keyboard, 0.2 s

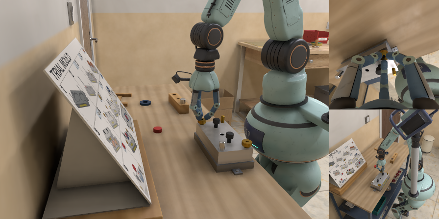R 123 335 825, 0 100 0, 72 0 69, 12, tips 0 -14 147, 12 7 146, -12 7 147. Base. Camera 428, 0 36 93, 100 0 0

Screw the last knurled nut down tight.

> r4 q12 z5
